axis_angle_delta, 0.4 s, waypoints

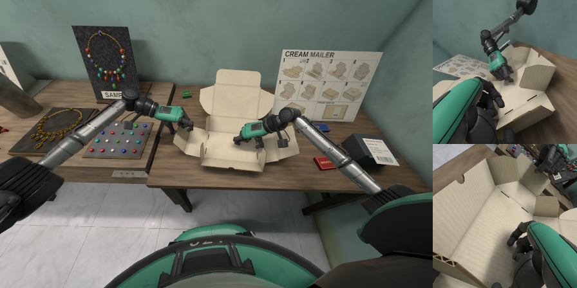R 460 -187 5, 2 1 -100, 30 95 1, 45, tips 15 2 111, 15 81 113, 7 44 74, -10 40 66, -21 39 59. L 510 65 70, -8 -39 -92, 16 90 -40, 24, tips 16 -16 107, 17 -66 108, 6 -43 74, -10 -40 66, -21 -39 60. Base. Head -7 49. Camera 118 -8 525, 57 -8 -81, -12 -99 1

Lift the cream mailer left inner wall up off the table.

right position: -0.4 -0.1 -1.9; rotation: 0.60 0.79 0.13 1.2; gripper: 4.1; thumb: 0.2 0.2 0.2; index: 0.1 -0.4 0.1; middle: 0.0 0.1 0.0; ring: 0.0 0.0 0.0; little: 0.0 0.0 0.0
left position: 0.2 -0.3 0.4; rotation: 0.96 -0.24 -0.16 1.9; gripper: 2.0; thumb: 0.0 0.0 0.0; index: 0.1 0.8 0.0; middle: 0.0 -0.1 -0.1; ring: 0.0 0.0 0.0; little: 0.0 0.0 0.0
base: 0.0 0.0 0.0
head: -0.1 -0.1
